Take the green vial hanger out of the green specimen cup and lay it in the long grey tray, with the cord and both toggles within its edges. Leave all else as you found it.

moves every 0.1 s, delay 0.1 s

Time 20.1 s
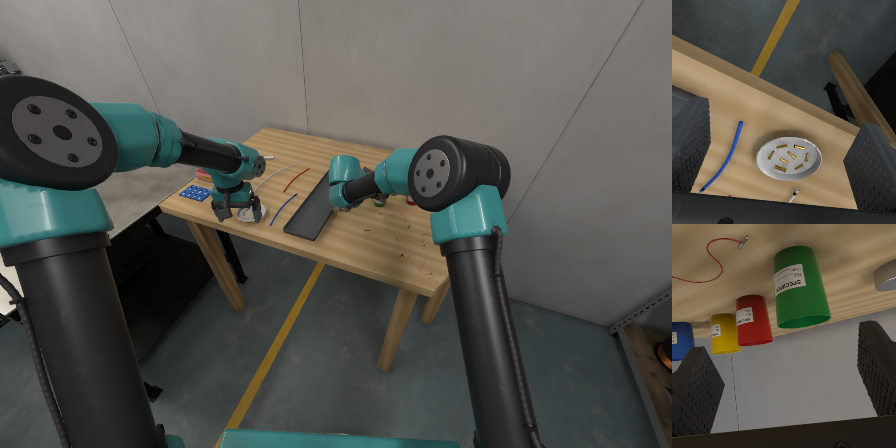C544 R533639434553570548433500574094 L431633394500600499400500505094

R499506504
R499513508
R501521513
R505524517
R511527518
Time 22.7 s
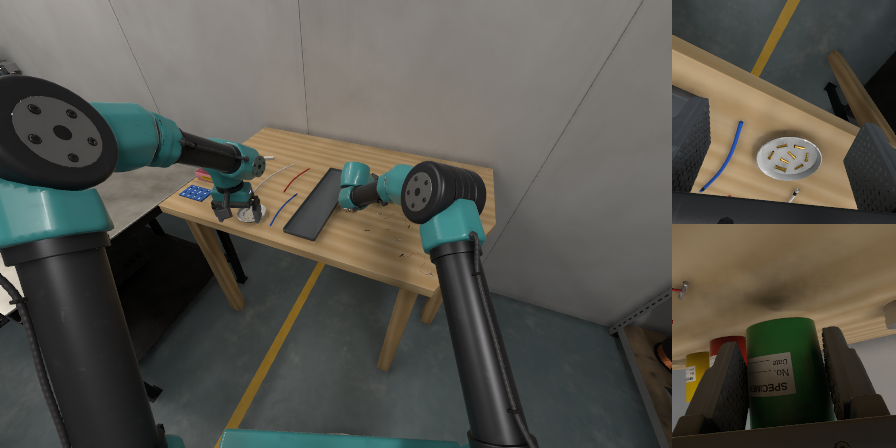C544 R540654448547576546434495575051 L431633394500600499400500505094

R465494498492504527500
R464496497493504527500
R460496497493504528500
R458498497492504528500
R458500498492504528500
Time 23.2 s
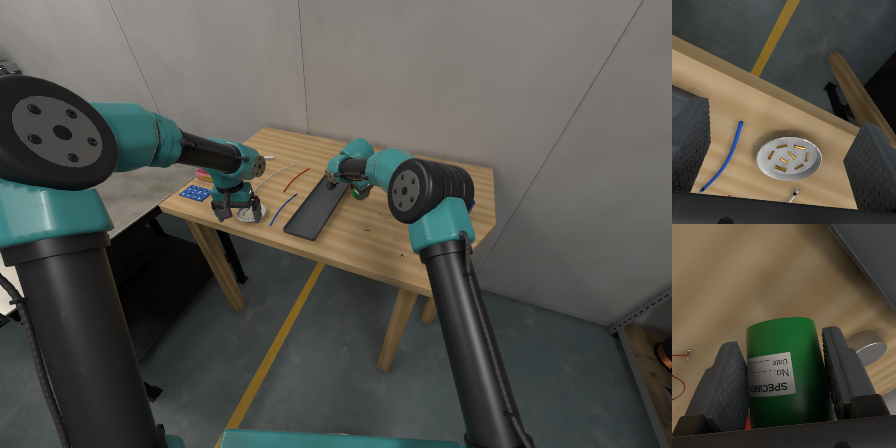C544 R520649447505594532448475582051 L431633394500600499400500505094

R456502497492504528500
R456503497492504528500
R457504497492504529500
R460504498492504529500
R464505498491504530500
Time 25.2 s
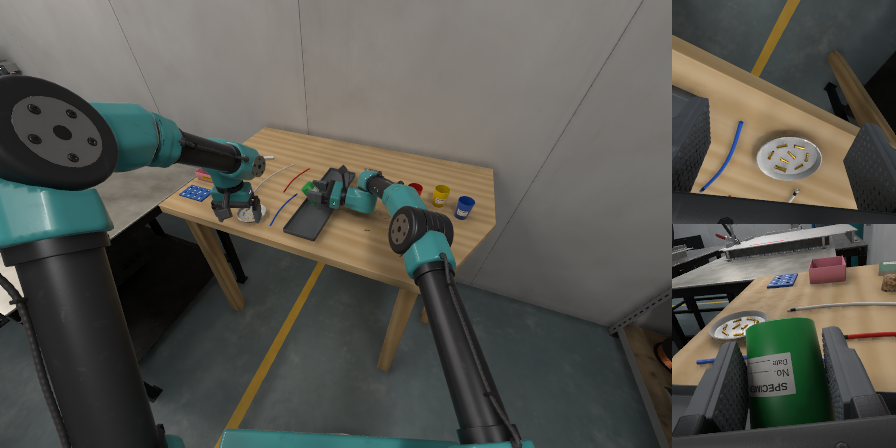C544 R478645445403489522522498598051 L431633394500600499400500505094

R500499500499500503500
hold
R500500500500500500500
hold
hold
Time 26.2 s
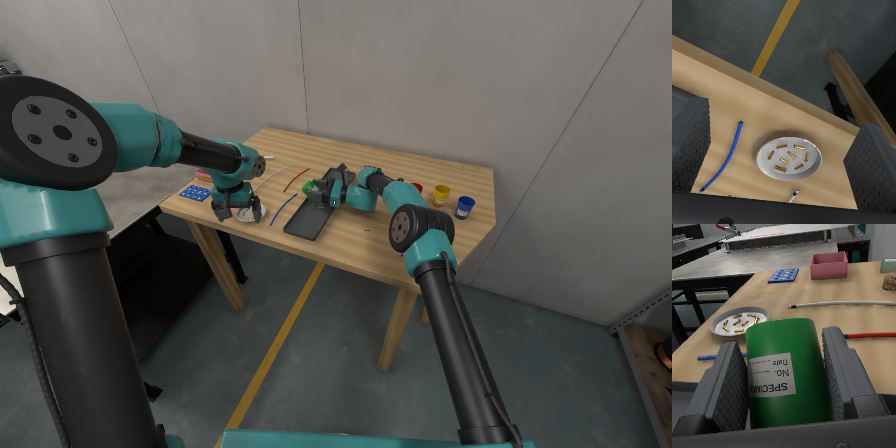C544 R478644445402498519520493598051 L431633394500600499400500505094

R500498500509495466500
R502500501509496466500
R507501500509496466500
R512502500509495465500
R521502502509495466500
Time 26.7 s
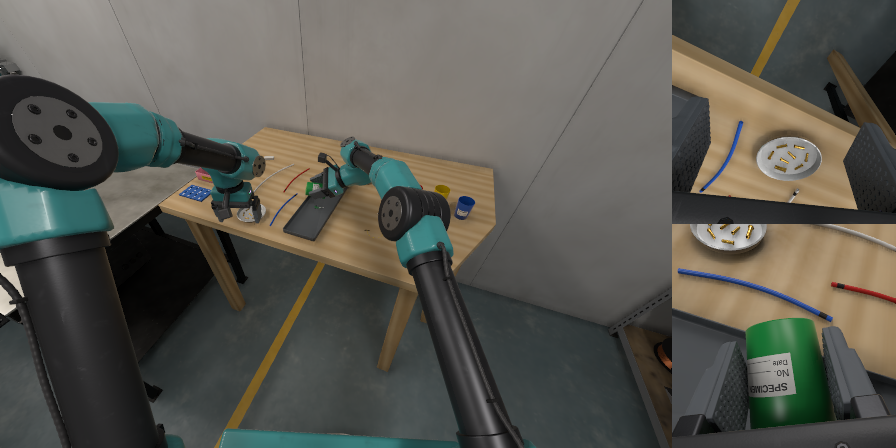C544 R480644445417553515498471596051 L431633394500600499400500505094

R528503502509496466500
R536504502509496467500
R540504502509495468500
R544505502508496468500
R546505502508496468500
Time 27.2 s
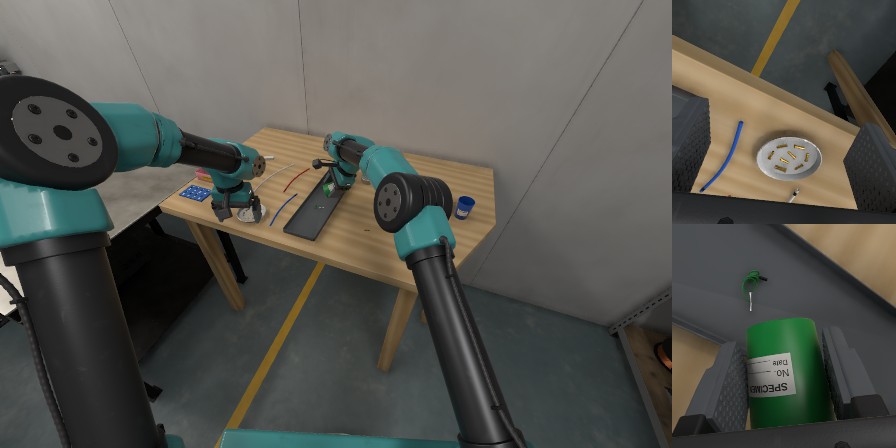C544 R498646446460589521469466589051 L431633394500600499400500505094

R546506502508496469500
R548505502508496469500
R546506502508496470500
R545507502508496470500
R540508502508496470500
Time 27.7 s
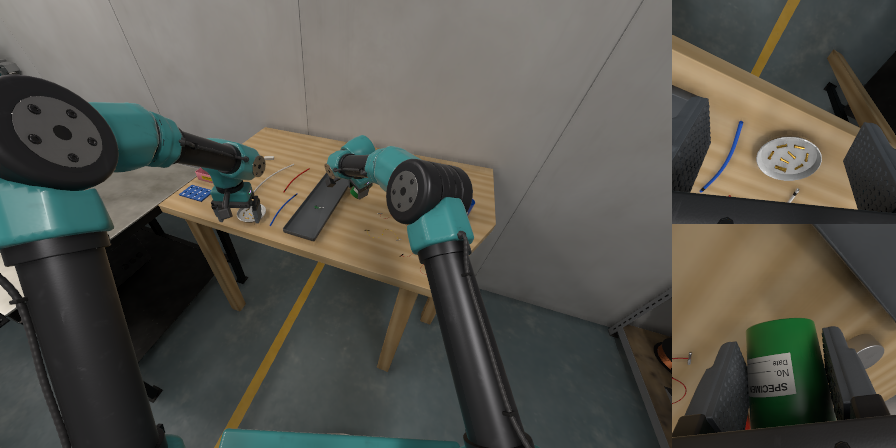C544 R523649447511594533446478581051 L431633394500600499400500505094

R538509502508496470500
R536515502508495470500
R531519502508496473500
R519519502505497483500
R508516501502499494500
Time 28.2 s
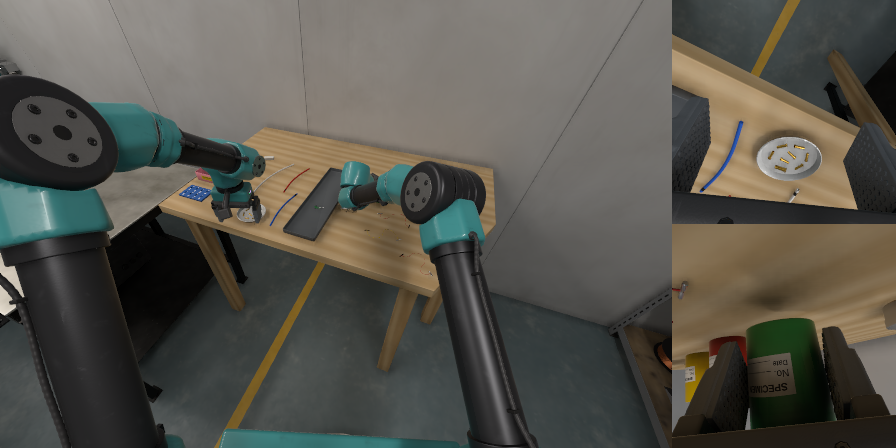C544 R542656448552571547433499574051 L431633394500600499400500505094

R501511500
R500508499
hold
hold
R500500500
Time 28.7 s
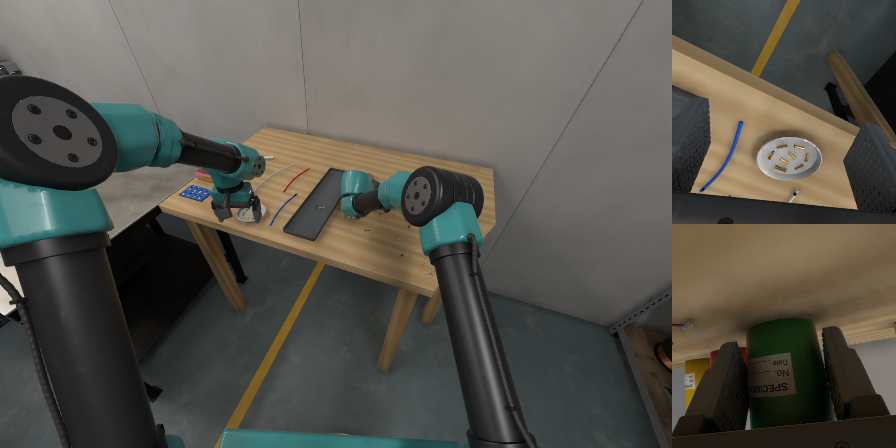C544 R543660448553570548433500574051 L431633394500600499400500505094

hold
R500501500500500500517
hold
R500500500
hold
R499498500500500500526
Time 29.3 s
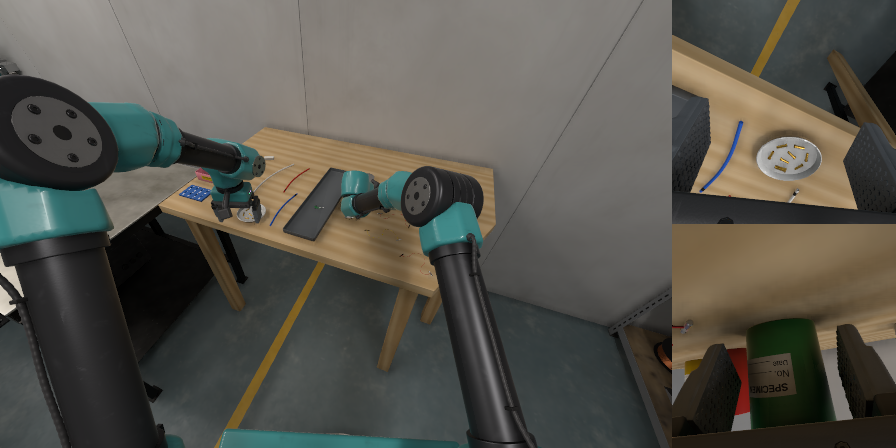C544 R543660448553570548433500574068 L431633394500600499400500505094

R496493496
R491485491
R488474486
R488467482
R494462479
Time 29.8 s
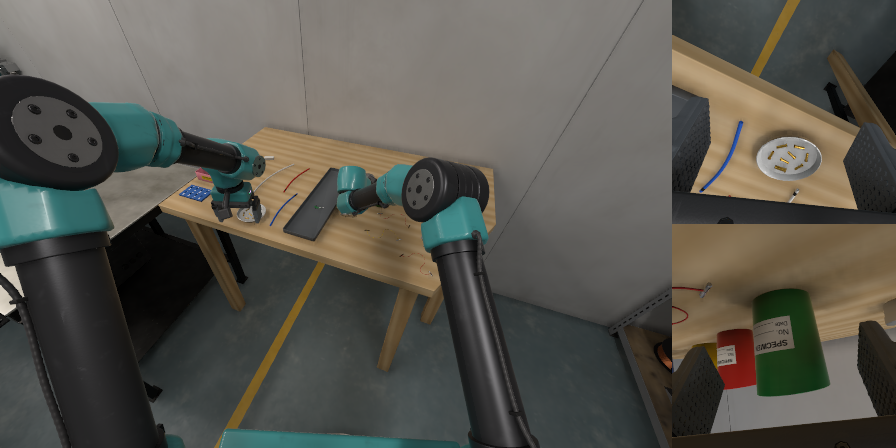C544 R539652443553570548433500574094 L431633394500600499400500505094

R501463477
R511467475
R517473474
R518481478
R515489484
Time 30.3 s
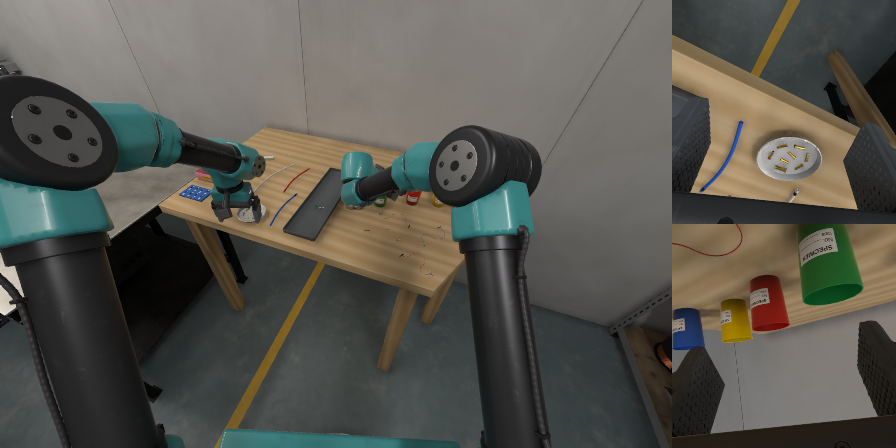C544 R543634430553570549433500574094 L431633394500600499400500505094

R509495492
hold
R500501500
hold
hold
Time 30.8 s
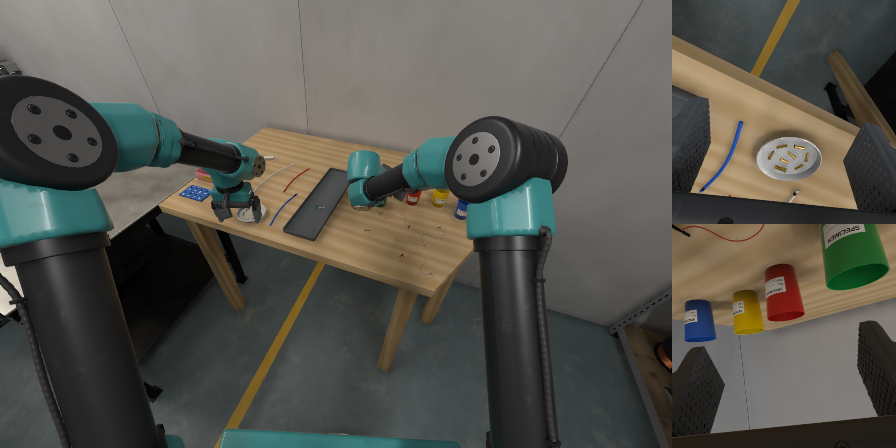C544 R546632427553570548433500574094 L431633394500600499400500505094

hold
hold
hold
hold
hold
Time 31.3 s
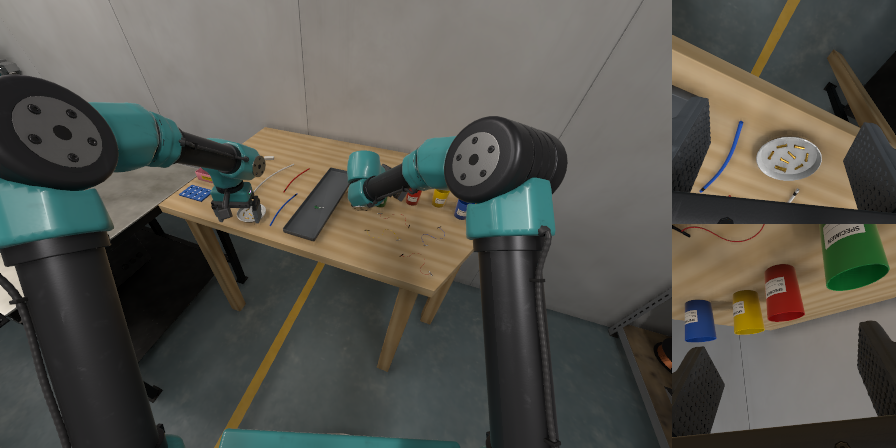C544 R546632427553570548433500574094 L431633394500600499400500505094

done
